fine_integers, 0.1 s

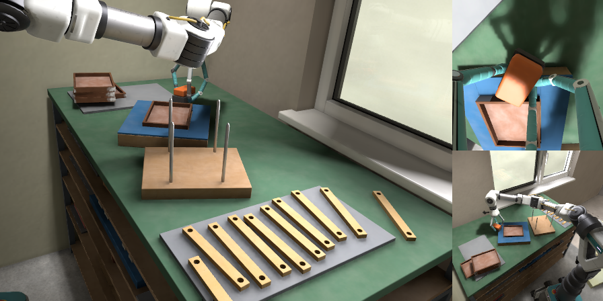R 525 -573 859, -9 9 -99, -67 -74 -1, 35, tips 0 -43 199, 4 14 194, -5 14 194. Base. Camera -731 -482 1290, 88 -17 -44, -15 -99 8
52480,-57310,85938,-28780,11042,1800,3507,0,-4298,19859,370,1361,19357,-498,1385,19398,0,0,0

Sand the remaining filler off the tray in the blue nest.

52878,-53724,86037,-29494,9607,873,1990,0,-848,19074,-837,-376,18571,388,-1116,18588,16,-13,5
